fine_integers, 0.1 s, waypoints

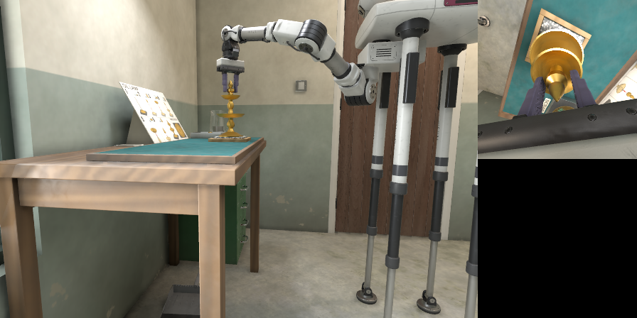R 778 91 1041, 1 0 -100, 75 66 1, 39. Base. Camera 478 1279 894, 21 -97 -12, -98 -22 0
77828,9070,104141,12904,28558,133,3933,0,0,0

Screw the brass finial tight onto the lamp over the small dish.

77739,9060,104177,13023,28506,123,2033,13,-1,0
